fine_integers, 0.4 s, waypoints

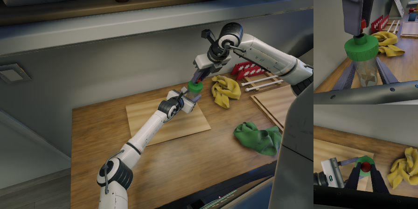R 566 -266 1058, 30 -1 -95, -5 -100 0, 29. L 573 -274 943, 37 -83 -41, -91 -41 0, 58. Base. Camera 182 122 1539, 54 -25 -80, -41 -91 1
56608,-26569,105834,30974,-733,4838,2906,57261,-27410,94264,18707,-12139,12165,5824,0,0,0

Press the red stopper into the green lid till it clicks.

56619,-26542,104751,30973,-709,4829,1954,57264,-27412,94262,18713,-12144,12162,4932,-12,6,2
